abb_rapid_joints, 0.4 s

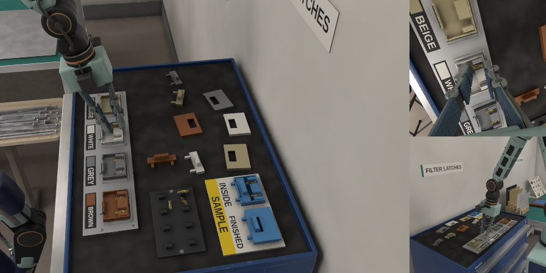R joints 9 11 6 139 -3 16 -90, 404 -16 39, 24 0 -97, 97 -1 24, 23. Torso joints 434. Camera 454 -837 716, 15 73 -67, 98 -18 2
MoveAbsJ [8.8,10.9,6.4,138.9,-2.9,16.5,-89.5], vmax, fine, tool0;
g_MoveTo 22.6;
Set_torso [433.7];

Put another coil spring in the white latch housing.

MoveAbsJ [8.8,11.0,6.4,138.9,-2.9,16.4,-89.5], vmax, fine, tool0;
g_MoveTo 26.7;
